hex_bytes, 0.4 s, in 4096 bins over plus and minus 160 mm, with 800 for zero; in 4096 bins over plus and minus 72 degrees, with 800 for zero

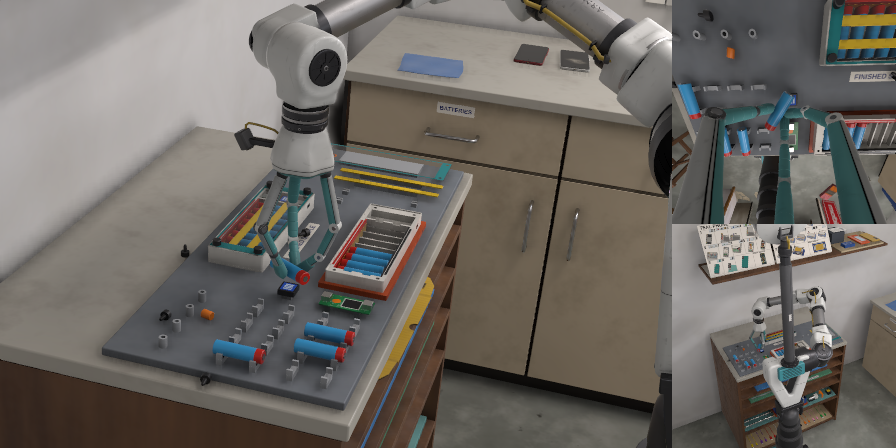R -8 687 1297, 0 100 0, 74 0 67, 10, tips 0 -22 199, 4 4 199, -4 4 199. Base. Camera 757, 3 43 90, 100 -7 0

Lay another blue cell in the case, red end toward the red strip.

8DCA9A803806801CE4F10800800800800800800800800800800800800
